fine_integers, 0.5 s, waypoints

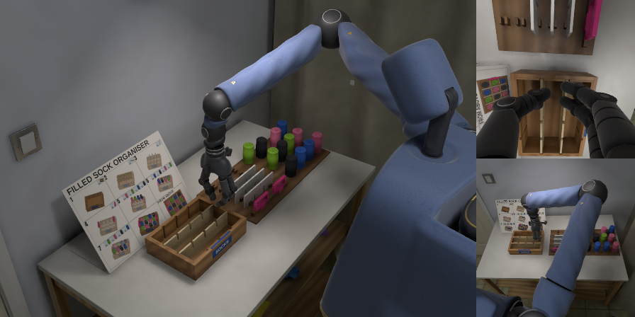R 711 44 902, -3 0 -100, -98 -21 3, 16, tips 0 -20 177, 15 18 178, -15 18 178. Base. Camera -331 873 1960, 62 -55 -56, -66 -75 0
71149,4444,90221,24278,-19659,-287,1574,0,-2001,17662,1517,1835,17760,-1517,1811,17766,0,0,0

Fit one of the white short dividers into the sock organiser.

80550,-13910,88644,24522,-19544,-112,1590,0,-2004,17678,1517,1813,17757,-1517,1774,17762,0,4,-4
